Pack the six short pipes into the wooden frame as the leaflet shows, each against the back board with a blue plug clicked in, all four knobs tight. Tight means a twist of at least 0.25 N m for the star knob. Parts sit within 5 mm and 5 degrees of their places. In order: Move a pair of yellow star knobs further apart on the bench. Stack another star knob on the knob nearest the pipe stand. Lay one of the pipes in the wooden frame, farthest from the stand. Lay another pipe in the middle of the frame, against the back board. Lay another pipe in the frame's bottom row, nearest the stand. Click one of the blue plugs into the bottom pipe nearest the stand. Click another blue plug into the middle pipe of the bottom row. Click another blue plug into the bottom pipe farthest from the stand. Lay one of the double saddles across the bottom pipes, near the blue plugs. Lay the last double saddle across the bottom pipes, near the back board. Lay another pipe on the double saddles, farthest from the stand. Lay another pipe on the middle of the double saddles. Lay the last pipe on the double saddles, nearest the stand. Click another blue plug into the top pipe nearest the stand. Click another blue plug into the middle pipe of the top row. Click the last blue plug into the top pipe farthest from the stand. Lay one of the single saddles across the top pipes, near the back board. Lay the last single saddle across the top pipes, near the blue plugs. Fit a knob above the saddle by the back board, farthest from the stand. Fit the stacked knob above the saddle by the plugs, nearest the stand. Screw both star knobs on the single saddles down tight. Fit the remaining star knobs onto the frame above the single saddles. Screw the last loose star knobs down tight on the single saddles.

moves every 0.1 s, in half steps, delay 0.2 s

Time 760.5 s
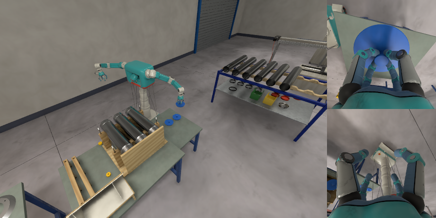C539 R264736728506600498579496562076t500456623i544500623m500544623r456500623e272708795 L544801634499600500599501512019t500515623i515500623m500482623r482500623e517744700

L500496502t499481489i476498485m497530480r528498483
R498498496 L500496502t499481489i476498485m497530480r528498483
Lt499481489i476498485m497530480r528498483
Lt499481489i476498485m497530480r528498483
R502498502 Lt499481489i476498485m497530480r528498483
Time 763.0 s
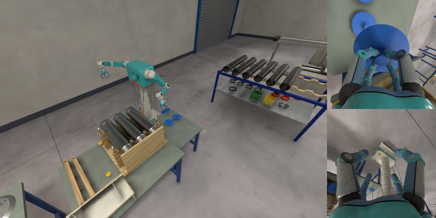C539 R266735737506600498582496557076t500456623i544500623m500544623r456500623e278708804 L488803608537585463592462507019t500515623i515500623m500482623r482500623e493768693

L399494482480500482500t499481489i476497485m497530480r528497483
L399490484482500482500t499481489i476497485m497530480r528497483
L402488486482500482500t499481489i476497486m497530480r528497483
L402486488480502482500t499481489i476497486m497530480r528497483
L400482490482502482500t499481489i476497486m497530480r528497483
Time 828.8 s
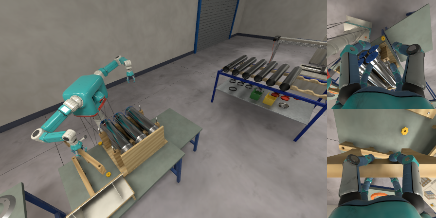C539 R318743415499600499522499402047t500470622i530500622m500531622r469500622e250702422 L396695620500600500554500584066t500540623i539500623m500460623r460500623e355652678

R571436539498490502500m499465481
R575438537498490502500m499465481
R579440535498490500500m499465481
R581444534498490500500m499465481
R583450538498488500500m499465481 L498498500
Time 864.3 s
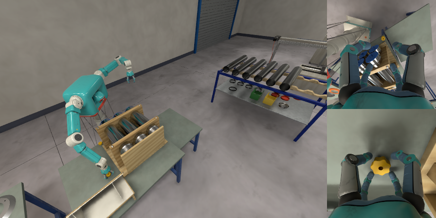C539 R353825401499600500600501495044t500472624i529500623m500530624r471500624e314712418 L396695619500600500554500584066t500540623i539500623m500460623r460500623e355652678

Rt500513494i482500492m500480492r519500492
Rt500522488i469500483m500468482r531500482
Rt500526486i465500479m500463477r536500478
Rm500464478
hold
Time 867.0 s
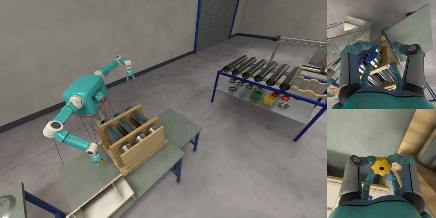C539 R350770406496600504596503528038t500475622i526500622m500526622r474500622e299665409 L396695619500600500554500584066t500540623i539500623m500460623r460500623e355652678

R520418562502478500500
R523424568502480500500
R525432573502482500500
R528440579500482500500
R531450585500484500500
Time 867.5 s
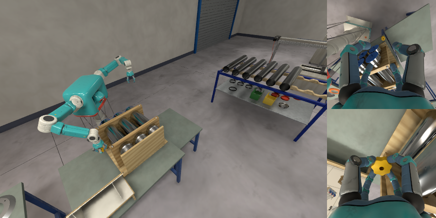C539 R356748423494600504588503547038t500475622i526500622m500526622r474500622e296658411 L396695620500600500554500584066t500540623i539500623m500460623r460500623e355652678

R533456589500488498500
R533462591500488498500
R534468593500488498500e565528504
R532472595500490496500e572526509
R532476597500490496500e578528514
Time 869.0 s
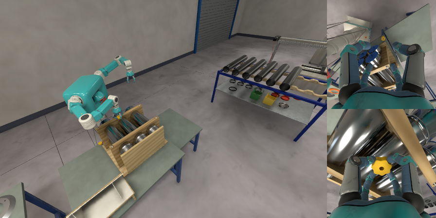C539 R381726500499600500570500572038t500475622i526500622m500526622r474500622e354676434 L396695620500600500554500584066t500540623i539500623m500460623r460500623e355652678

hold
R498496498
hold
B500500494
B499500485
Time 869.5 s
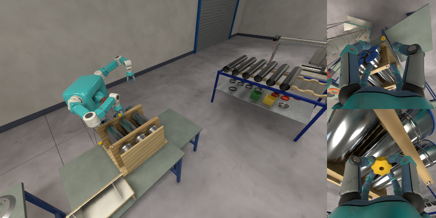C539 R381725503500600500569500572038t500475622i526500622m500526622r474500622e355676436 L396695619500600500554500584066t500540623i539500623m500460623r460500623e355652678

B498500472
L496496499 B497499461
R496498499 B497498452
L500498498 B497496444
B496495436
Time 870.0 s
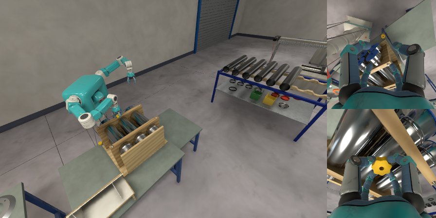C539 R375725497500600500576500565038t500475622i526500622m500526622r474500622e340676430 L400695611500600500562500579066t500540623i539500623m500460623r460500623e367652671

R498498498 L500498498 B495493429
B495491424
B495489420
R502498498 L502498498 B494487420
B494484421
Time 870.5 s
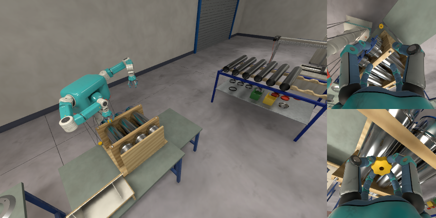C539 R356725480500600500589500545038t500475622i526500622m500526622r474500622e305676424 L409695584500600500579500561066t500540623i539500623m500460623r460500623e392652650

B494482422
B494478429
B493476436
B493474442
B494471447
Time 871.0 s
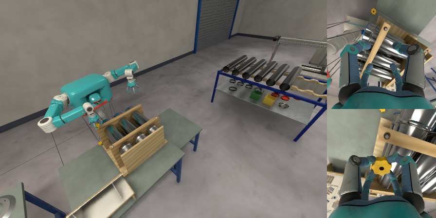C539 R332725466500600501598500519038t500475622i526500622m500526622r474500622e269676427 L412695552500600500593500537066t500540623i539500623m500460623r460500623e413652622

L498498500 B494469459
B494467474
R500496504 B495466479
hold
L497496504
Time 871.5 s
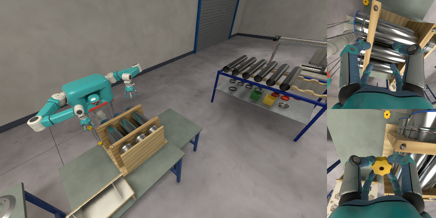C539 R318725462500600501600500503038t500475622i526500622m500526622r474500622e251676432 L410695535500600500598500522066t500540623i539500623m500460623r460500623e421652605

hold
R502498502
hold
hold
hold
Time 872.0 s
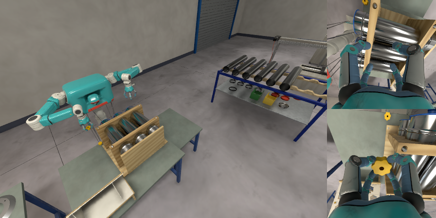C539 R317725462500600501600500503038t500475622i526500622m500526622r474500622e251676433 L409695535500600500598500522066t500540623i539500623m500460623r460500623e421652606

Rt500524488m500464477
R498496502
hold
L499500506 B500500500
L503518524500498500500
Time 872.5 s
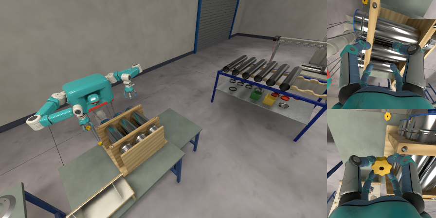C539 R317725462500600501600500502038t500475622i526500622m500526622r474500622e250676433 L409695535500600500598500521066t500540623i539500623m500460623r460500623e421652605

R500498500 L506538546
L510550565500496500500
L509560575500494500500
L508564578500494502500
L506566578500492502500
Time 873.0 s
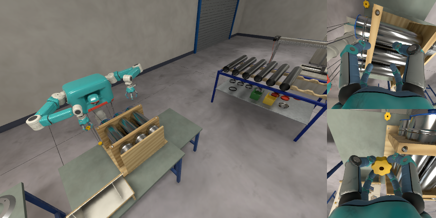C539 R317725462500600501600500502038t500475622i526500622m500526622r474500622e250676433 L411705546500600500597500524066t500540623i539500623m500460623r460500623e421656619

L502566578500492500500
L500566579500492500500
L497568577502490500500
L495570573502490500500
L494572567500490500500
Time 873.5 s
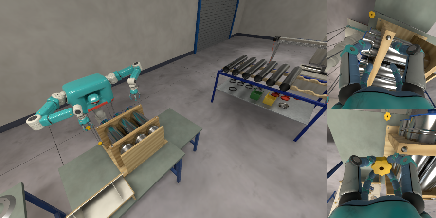C539 R317725462500600501600500502038t500475622i526500622m500526622r474500622e250676433 L412726569499600501595500532066t500540623i539500623m500460623r460500623e414658640

L494574565500490500500
L492578562500490500500
L493582557500490498500
L492586551500490498500
L494588545500492500500
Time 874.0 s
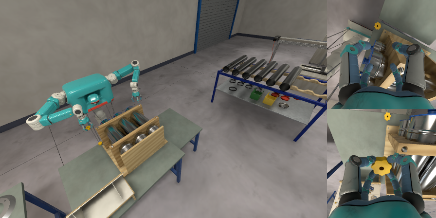C539 R317725462500600501600500502038t500475622i526500622m500526622r474500622e250676433 L410748587500600501591500541066t500540623i539500623m500460623r460500623e409660650

L493590541500494500500
L493592537500494500500
L494594529498496500500e518544486
L495596523498498498500e521552477
L494596515
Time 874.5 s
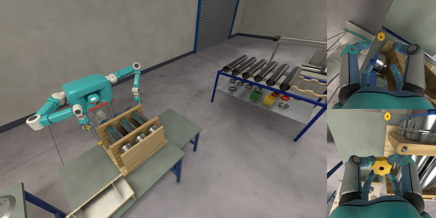C539 R317725462500600501600500502038t500475622i526500622m500526622r474500622e250676433 L408775598499600501589500546066t500540623i539500623m500460623r460500623e412670649

L495596507
L496586499498498500500
L497572490
L498562486
L500552486e506544471
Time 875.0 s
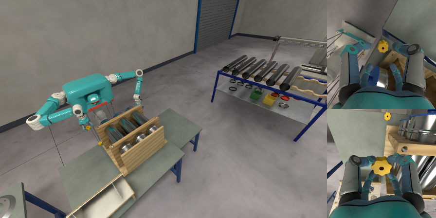C539 R317725462500600501600500502038t500475622i526500622m500526622r474500622e250676433 L407800599500600500588500547066t500540623i539500623m500460623r460500623e416688642

L499530492e504526481
hold
hold
hold
hold
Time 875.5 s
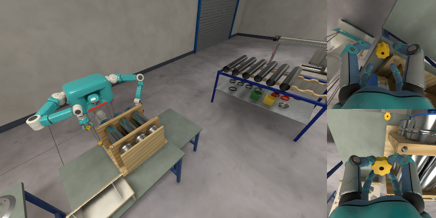C539 R317725462500600501600500502038t500475622i526500622m500526622r474500622e250676433 L407807597500600500588500547066t500540623i539500623m500460623r460500623e416695638

L500498500
L499506494
L496520484
L494532483500502500500
L496538484
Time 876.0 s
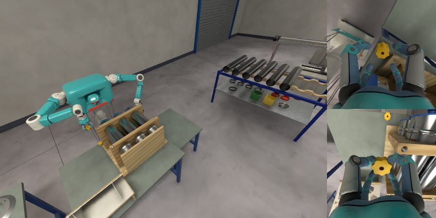C539 R317725462500600501600500502038t500475622i526500622m500526622r474500622e250676433 L407810596500600500588500547066t500540623i539500623m500460623r460500623e416697637

L499538490
L498532498
L498522500
hold
hold
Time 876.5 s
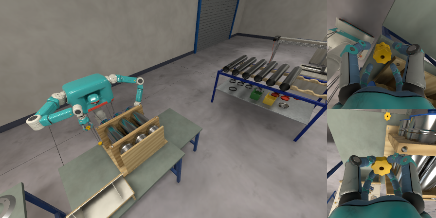C539 R317725462500600501600500502038t500475622i526500622m500526622r474500622e250676433 L406819594500600500589500546066t500540623i539500623m500460623r460500623e415706633

hold
hold
hold
L500498502
hold
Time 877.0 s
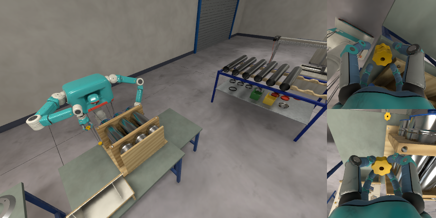C539 R317725462500600501600500502038t500475622i526500622m500526622r474500622e250676433 L406820593500600500589500546066t500540623i539500623m500460623r460500623e415706633

L500500502
hold
hold
hold
L500496500t500492500i491500500m500509500r509500500
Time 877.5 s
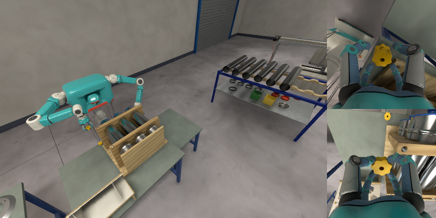C539 R317725462500600501600500502038t500475622i526500622m500526622r474500622e250676433 L406820594500600500589500546066t500540623i539500623m500460623r460500623e415706633

Lt500488500i488500500m500512500r512500500
Lt500488500i488500500m500512500r513500500
Lt500488500i488500500m500512500r512500500
Lt500493498i489500497m500511497r511500497
Lt500484493i476500489m500524489r524500489
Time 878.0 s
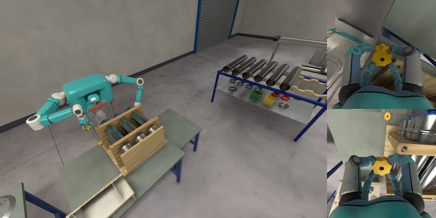C539 R317725462500600501600500502038t500475622i526500622m500526622r474500622e250676433 L406820593500600500589500546044t500528623i529500623m500471623r471500624e415706633

Lt500476486i465500478m500536478r536500478
Lt500475485i464500477m500536477r536500476
Lt500476486i465500478m500535478r536500477
Lt500476487r535500478
hold
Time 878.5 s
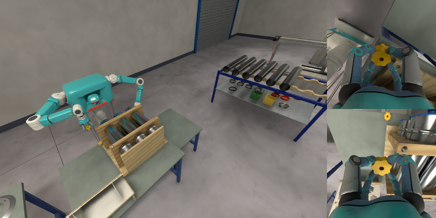C539 R317725462500600501600500502038t500475622i526500622m500526622r474500622e250676433 L406820593500600500589500546039t500525622i526500623m500473623r474500623e415706633

hold
R495500474500480500500 L499474508
R491500447500458502500 L500450516e508456517
R489502425500442502500 L501440524
R487504413500432500500 L502438532500498500500
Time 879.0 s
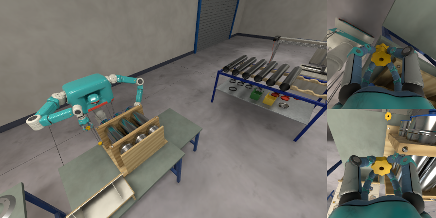C539 R317726458500600501599500513038t500475622i526500622m500526622r474500622e248676433 L406816595500600500589500546039t500525622i526500623m500473623r474500623e416701635

R485502409502430500500 L506424530502496500500
R483502409502428500500 L511410521504494498500
R481502410500428500500 L515402506504490498500
R479502410500428500500 L518400496504488498500
R477502410500428500500 L521402487504488498500
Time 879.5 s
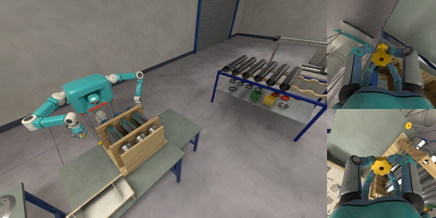C539 R312727431499600501567500575038t500475622i526500622m500526622r474500622e240676433 L409793601502600502586498551038t500525622i526500623m500473623r474500623e415682645

R475502410500426498500 L520402479502488498500
R473502413498426498500 L519404475502488498500
R472502417498428498500 L519404471504488498500
R475500431500436498500 L518406468502488498500
R481500446500450498500 L518408464502488498500
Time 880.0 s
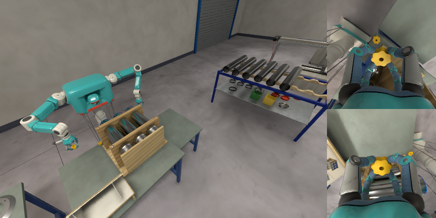C539 R306729409499600501511500599038t500475622i526500622m500526622r474500622e238677433 L414769596504600504580495560038t500525622i526500623m500473623r474500623e411667649

R488500471498472498500 L515410458502490498500
L512412452500492498500e506478481
L509418444498492498500
L506424435498494498500
L501438423500496500500
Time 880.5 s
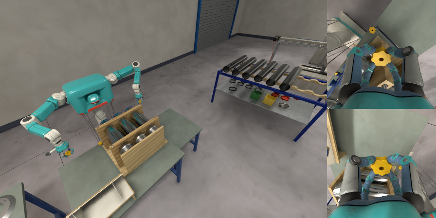C539 R303729399500600500481500598038t500475622i526500622m500526622r474500622e238677433 L419742582506600505573493568038t500525622i526500623m500473623r474500623e412660646

R500496500 L495450414498498502500
L491462408
L486472405496500502500
L482482403497500504500
L480488404e520512405
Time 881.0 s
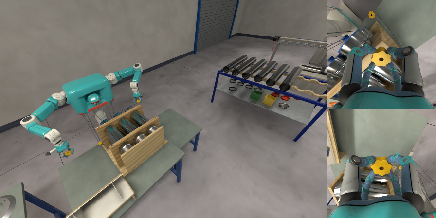C539 R303729399500600500481500598038t500475622i526500622m500526622r474500622e238677433 L418729557504600503572495569038t500525622i526500623m500473623r474500623e421664627

Re500494500 L478492404498498502500
L474496402
L472498405496498502500
L470500407496496502500
Ri466499480r534499479 L468498405496496500500
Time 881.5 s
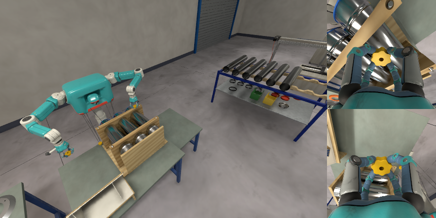C539 R303729399500600500481500598038t500475622i526500622m500526622r474500622e238676433 L411728530501600502571498571038t500525622i526500623m500473623r474500623e424667600

L468502407498496500500
L470500419498494500500
L474500439
L486498467498498500500
hold
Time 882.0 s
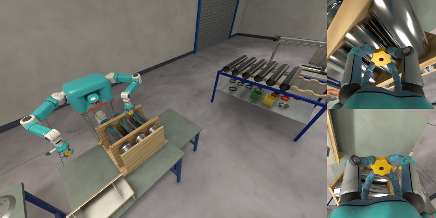C539 R303729399500600500481500598038t500475622i526500622m500526622r474500622e238676433 L404729507500600501568499573038t500525622i526500623m500473623r474500623e419670577

Lt500477488
Ri466499480m500464476r534499479 L498498502
Ri466499480r534499479 B500500501
Ri466499481r534499480 B500500508
Ri466499481m500464477r534499480 B500500521
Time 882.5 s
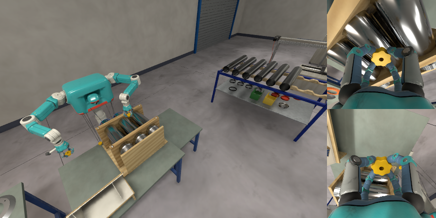C539 R303729399500600500481500598038t500475622i526500622m500526622r474500622e238676433 L403729505500600500567500574038t500526622i526500623m500473623r474500623e418670575

R500496504500498500500i466499481r534499480 L500496504 B500500537
Ri466499481r534499480 L501496506 B500502549
R502498502i466499480r534499479 B500503558
Ri466499480r534499479 B500505565
R502498500i466499480r534499479 B500507569
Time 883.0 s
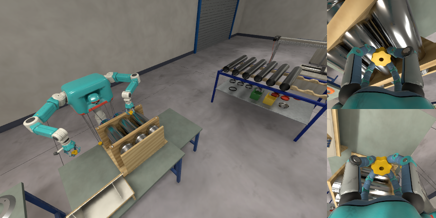C539 R322729401500600500468500595038t500475622i526500622m500526622r474500622e257676426 L409729518500600500558500581038t500526622i526500623m500473623r474500623e415670593

R500496502i466499481r534499480 B500510568
Ri466499481r534499480 B500513563
Ri466499480r534499479 B501515556
Ri466499480r534499479 L498496500 B501517547
R498498500i466499480r534499479 B502519534
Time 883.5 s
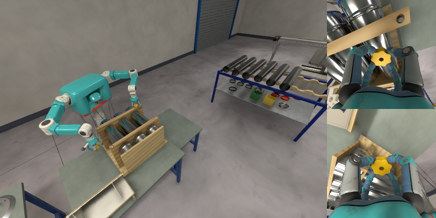C539 R361729412500600500445500584038t500475622i526500622m500526622r474500622e291676420 L415729547500600500536500593038t500526622i526500623m500473623r474500623e402670621

Ri466499480r534499479 B503521524
Ri466499480r534499479
R496496499i466499480r534499479 L498498498
Ri466499480r534499479
Ri466499480r534499480
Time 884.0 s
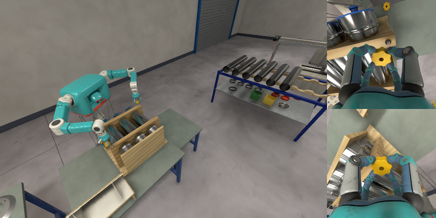C539 R374729418500600500438500578038t500475622i526500622m500526622r474500622e301676419 L416729558500600500527500596038t500526622i526500623m500473623r474500623e398670628

Ri466499480r534499480
Ri466499480r534499479 L500498500
R498498500i466499480r534499479
Ri466499480r534499480
Ri466498480r534498480
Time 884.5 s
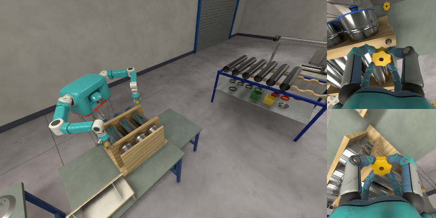C539 R374729418500600500438500578038t500475622i526500622m500526622r474500622e301676419 L416729558500600500527500596038t500526622i526500623m500473623r474500623e398670628

Ri466498480r534498480
R502502504i466498480r534498479 L500502504 B500500500
R512512515i466498480r534498479 L508514513
R517520526i466498480r534498480 L513524525
R521524524i466498480r534498480 L517530524
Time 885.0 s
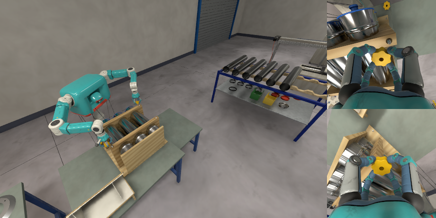C539 R374730419500600500438500579038t500475622i526500622m500526622r474500622e301677420 L416730558500600500527500596038t500526622i526500623m500473623r474500623e397671629

R521524520i466498480r534498480 L517526520
R509510511i466498480r534498480 L507510509
R499498504i466498480r534498480 L498500502
Ri466498480r534498480
Ri466498480r534498480
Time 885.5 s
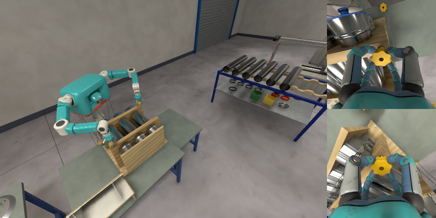C539 R379735423500600500438500579038t500475622i526500622m500526622r474500622e306680422 L420736563500600500527500596038t500526622i526500623m500473623r474500623e398674631

Ri466498480r534498480
Ri466498480r534498480
R498502500i466498480r534498480 L496502502
R498510500i466498480r534498480 L498508502
R498512500i466498480r534498480 L500510500
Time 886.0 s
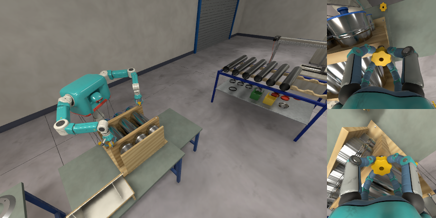C539 R379735423500600500438500579038t500475622i526500622m500526622r474500622e306680422 L420737563500600500527500596038t500526622i526500623m500473623r474500623e398674631

R500510500i466498480r534498480 L498510500t500477489i465500477m500535478
R498510502i466498480r534498480 L498512500
R500512502i466498480r534498480 L498516500
R502508502i466498480r534498480 L498516502
Ri466498480r534498480 L498516502
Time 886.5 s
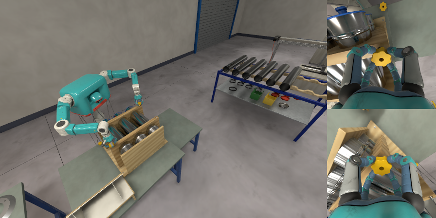C539 R378739423500600500438500579038t500475622i526500622m500526622r474500622e306682422 L420738563500600500527500596038t500526622i526500622m500474622r474500623e398675631

Ri466498480r534498480
Ri466498480r534498480
Ri466498480r534498480
Ri466498480r534498480 L498512502i466500479
Ri466498480r534498480 L498506502
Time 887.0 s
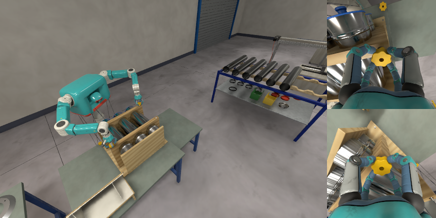C539 R378739423501600500438501579038t500475622i526500622m500526622r474500622e306682422 L420738563501600500527500596038t500526622i526500622m500474622r474500623e398675631

Ri466498480r534498480 L496506502
Ri466498480r534498480 L495506505
Ri466498480r534498480 L492506503
Ri466498480r534498480 L496506499
Ri466498480r534498480
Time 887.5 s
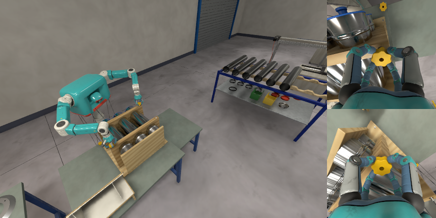C539 R378739423500600500438501579038t500475622i526500622m500526622r474500622e306682422 L419739563500600500527500596038t500526622i526500622m500474622r474500623e398675631

Ri466498480r534498480 L499498494
Ri466498480r534498480 L501496492
Ri466498480r534498480 L503496492
Ri466498480r534498480 L505496493
Ri466498480r534498480 L505496495
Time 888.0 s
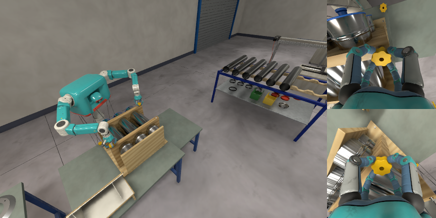C539 R378739423500600499438501579038t500475622i526500622m500526622r474500622e306682422 L419740563500600501527499596038t500526622i526500622m500474622r474500623e398676631

Ri466498480r534498480 L508496497
Ri466498480r534498480 L508496499
Ri466498480r534498480 L506496499
Ri466498480r534498480 L504496501
Ri466498480r534498480 L502496502
